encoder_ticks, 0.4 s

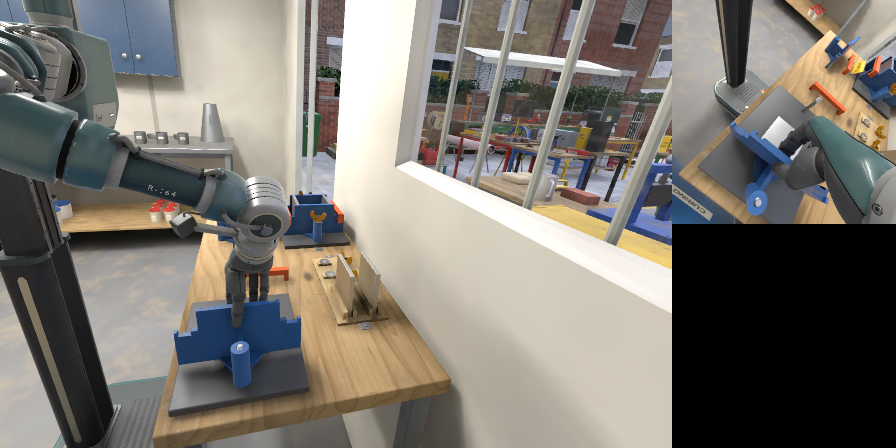R joints 69 76 -93 88 108 -73 -91, 402 -403 107, -8 -29 -96, -17 95 -27, 6, tips 17 35 124, 21 56 126, 7 55 127, -14 51 122, -27 48 109. Torso joints 829. Base. Camera 437 -885 478, 24 89 -38, 97 -24 6
2830,2909,994,3052,3274,1223,1012,6,17,35,124,21,56,126,7,55,127,-14,51,122,-27,48,109,829,0,0,2048

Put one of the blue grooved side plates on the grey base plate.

2837,2903,967,3047,3267,1246,1017,0,20,69,107,19,33,115,5,40,120,-12,45,119,-27,48,109,830,0,0,2048
